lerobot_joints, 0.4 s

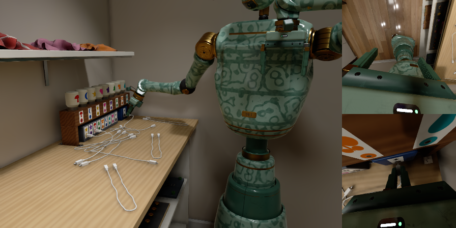R joints -29 31 80 67 63 -72 10, -9 -814 39, 18 -48 -86, -94 -35 0, 11. L joints 117 42 -87 133 -101 112 -125, 295 141 359, 0 0 -100, 0 -100 0, 110. Torso joints 406. Base. Camera 1195 317 412, -81 -54 -22, -56 83 0
{"right_j1.pos": -28.9, "right_j2.pos": 31.2, "right_j3.pos": 80.5, "right_j4.pos": 66.8, "right_j5.pos": 62.9, "right_j6.pos": -72.1, "right_j7.pos": 10.1, "right_grip.pos": 10, "left_j1.pos": 117.1, "left_j2.pos": 42.1, "left_j3.pos": -86.9, "left_j4.pos": 132.9, "left_j5.pos": -101.5, "left_j6.pos": 112.0, "left_j7.pos": -124.7, "left_grip.pos": 100, "t1.pos": 406.1, "forward.pos": 0.0, "left.pos": 0.0, "turn_left.pos": 0.0}

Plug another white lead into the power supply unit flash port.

{"right_j1.pos": -27.7, "right_j2.pos": 34.8, "right_j3.pos": 79.8, "right_j4.pos": 61.0, "right_j5.pos": 62.6, "right_j6.pos": -70.0, "right_j7.pos": 7.9, "right_grip.pos": 0, "left_j1.pos": 117.1, "left_j2.pos": 41.6, "left_j3.pos": -86.9, "left_j4.pos": 132.7, "left_j5.pos": -101.5, "left_j6.pos": 112.0, "left_j7.pos": -124.6, "left_grip.pos": 100, "t1.pos": 406.1, "forward.pos": 0.0, "left.pos": 0.0, "turn_left.pos": 0.0}
